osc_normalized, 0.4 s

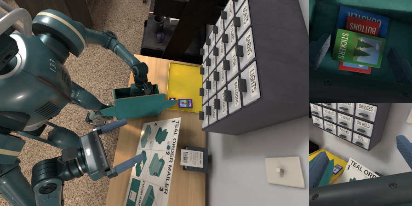R 440 -86 459, 74 67 -7, 65 -67 36, 110. L 401 178 43, 22 -45 -87, -89 -45 1, 93. Base. Camera 477 -143 917, -1 36 -93, 95 29 10

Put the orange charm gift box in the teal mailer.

[0.000, 0.000, 0.000, 0.000, 0.000, 0.000, -1.00, 0.142, 0.180, 0.384, -0.007, 0.080, -0.095, -0.68, 0.000, 0.000, 0.000]
